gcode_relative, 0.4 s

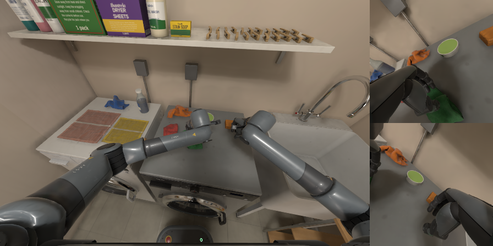R 560 -273 958, 0 1 -100, 100 -8 0, 28, tips 17 24 124, 26 69 125, 6 69 125, -15 69 121. L 579 -58 919, -12 -3 -99, -96 -26 13, 29, tips 17 -24 124, 26 -70 125, 6 -70 125, -15 -70 121. Base. Head 0 46. Camera 131 0 1477, 70 0 -72, 0 -100 0

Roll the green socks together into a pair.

T1 G91 G1 X0.0 Y0.0 Z0.0 A0.0 B0.0 C0.0 S28.3
T2 G91 G1 X-15.4 Y-3.9 Z-0.6 A1.0 B-2.2 C-0.5 S52.7
T2 M100 (thumb) 0.0 8.5 0.0
T2 M100 (index) 1.1 -7.6 0.0
T2 M100 (middle) 0.0 -8.7 0.0
T2 M100 (ring) -1.1 -7.7 0.0
